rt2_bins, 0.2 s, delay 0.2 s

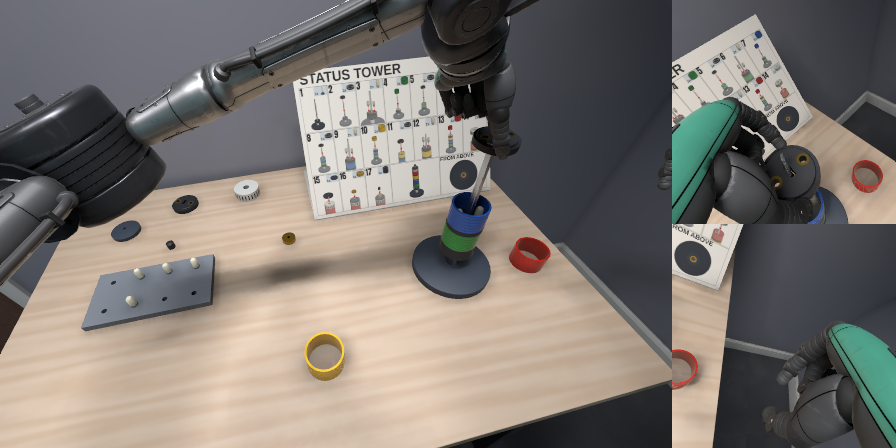R 564 -342 974, 0 0 -100, 100 1 0, 13, tips 15 27 124, 15 66 125, 6 43 75, -10 40 66, -21 39 59. L 558 -101 1040, 1 -41 -91, -100 -1 -1, 34, tips 16 -13 124, 15 -80 125, 7 -45 64, -10 -42 57, -22 -41 52. Base. Head 12 35. Camera 162 18 1251, 68 17 -71, 20 -98 -4

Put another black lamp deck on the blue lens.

0 128 128 128 128 128 128 221 128 128 128 128 128 128 128 128 128 128 128 128 128 128 128 128 128 118 128 128 128 204 127 128 128 128 128 128 128 128 128 128 128 128 128 128 128 128 128 128 128 128
